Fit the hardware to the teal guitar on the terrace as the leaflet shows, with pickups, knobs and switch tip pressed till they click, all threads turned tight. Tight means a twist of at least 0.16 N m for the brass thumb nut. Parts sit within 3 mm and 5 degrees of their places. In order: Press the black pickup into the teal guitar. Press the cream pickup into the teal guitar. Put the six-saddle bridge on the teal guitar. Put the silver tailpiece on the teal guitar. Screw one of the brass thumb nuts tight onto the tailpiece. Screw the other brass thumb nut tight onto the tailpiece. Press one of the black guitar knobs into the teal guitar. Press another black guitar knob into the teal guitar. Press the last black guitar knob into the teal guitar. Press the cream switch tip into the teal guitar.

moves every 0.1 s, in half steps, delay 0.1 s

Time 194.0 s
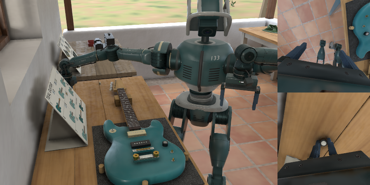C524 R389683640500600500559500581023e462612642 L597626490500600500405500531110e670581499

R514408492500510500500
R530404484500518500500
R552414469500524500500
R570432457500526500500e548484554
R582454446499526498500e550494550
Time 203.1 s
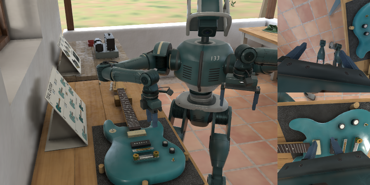C524 R511655511505600501536499407045e458612565 L597626490500600500405499531110e670582499

R437502594503532494500
R437502594503530494500
R437502594502530495500
R437500594502530495500
R439500593502530495500
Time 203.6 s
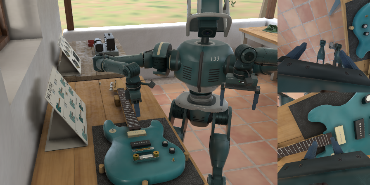C524 R495655535510599500509499400045e449611598 L597626490500600500405499531110e670582499

R438500591502530495500
R437500589502530495500
R437500589500530496500
R437500589500530496500
R437500589500530496500e570486608
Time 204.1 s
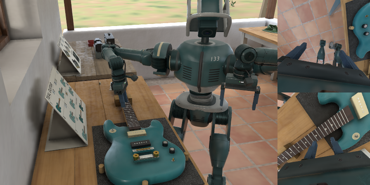C524 R478655559515599497481499402045e458606635 L597626490500600500405499531110e670582499

R436500587500530496500e572492595
R436500587500530496500e572494581
R434500588500530496500e570490566
R434500588498530496500e565494553
R434500588498530496500e558498544
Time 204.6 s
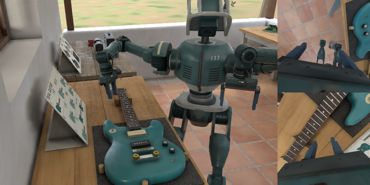C524 R460656585518598490453500412045e480603661 L597626490500600500405500531110e670582499

R433498587498528496500e544500531
R431500586498530496500e535500522
R430500584498530496500e527502517
R428500585496530497500e516502509
R426500581496530497500e504504503
